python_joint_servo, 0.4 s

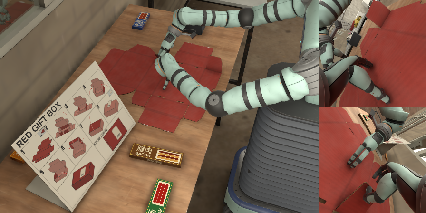R joints 60 21 -27 60 87 -71 -40, 647 -60 58, 28 6 -96, 22 97 12, 16, tips 14 19 91, 14 58 92, 5 37 62. L joints 61 24 -44 62 98 -70 -46, 591 30 12, 21 -3 -98, 2 100 -3, 81, tips 13 11 103, 18 -86 105, 4 -90 105. Torso joints 219. Base. Camera 249 1127 1033, 23 -66 -72, -94 -33 0
right.servo_j([1.048, 0.373, -0.469, 1.045, 1.512, -1.238, -0.693])
right.gripper.move(0.016)
right.move_thumb(0.014, 0.019, 0.091)
right.move_index(0.014, 0.058, 0.092)
right.move_middle(0.005, 0.037, 0.062)
left.servo_j([1.071, 0.415, -0.760, 1.074, 1.717, -1.228, -0.800])
left.gripper.move(0.081)
left.move_thumb(0.013, 0.011, 0.103)
left.move_index(0.018, -0.086, 0.105)
left.move_middle(0.004, -0.090, 0.105)
torso.move(0.219)
base.move(0.000, 0.000, 0.000)

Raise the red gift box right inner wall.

right.servo_j([0.982, 0.564, -0.400, 1.226, 1.730, -1.442, -0.609])
right.gripper.move(0.015)
right.move_thumb(0.014, 0.020, 0.090)
right.move_middle(0.005, 0.037, 0.063)
left.servo_j([1.062, 0.397, -0.763, 1.034, 1.707, -1.212, -0.834])
left.gripper.move(0.071)
left.move_thumb(0.021, -0.004, 0.106)
left.move_index(0.020, -0.074, 0.108)
left.move_middle(0.004, -0.090, 0.106)
torso.move(0.218)
